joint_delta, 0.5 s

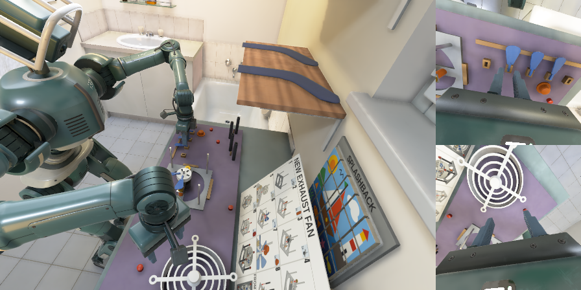R joints 118 52 -112 82 -73 93 62, 510 -344 182, -1 0 -100, -58 -82 0, 63. L joints 107 40 -113 111 -82 75 -112, 419 153 65, 0 0 -100, 0 100 0, 21. Torso joints 327. Base. Camera 622 -532 675, -6 75 -66, 99 15 7

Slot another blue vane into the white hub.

L477497489498475481507500 B500500500
